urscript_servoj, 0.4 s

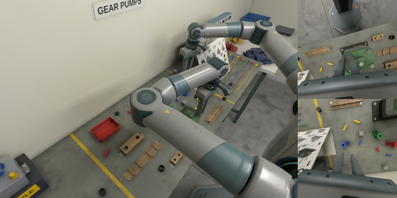R joints 104 45 -103 89 -81 86 59, 663 -323 171, 0 0 -100, 29 96 0, 27. L joints 91 5 -85 113 93 -94 -78, 430 -88 157, 0 0 -100, 12 99 0, 16. Torso joints 714. Base. Camera 271 525 777, 45 -56 -69, -76 -65 4
servoj([1.8073, 0.7933, -1.8030, 1.5540, -1.4101, 1.5085, 1.0268]) # right
rq_move(202) # right
servoj([1.5912, 0.0877, -1.4830, 1.9755, 1.6195, -1.6397, -1.3678]) # left
rq_move(223) # left
set_torso([0.714])
set_base([0.000, 0.000, 0.0000])

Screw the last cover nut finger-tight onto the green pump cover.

servoj([1.5730, 0.0856, -1.4650, 1.9743, 1.6088, -1.6656, -2.3748]) # left
rq_move(255) # left
set_base([0.000, 0.000, -0.0001])
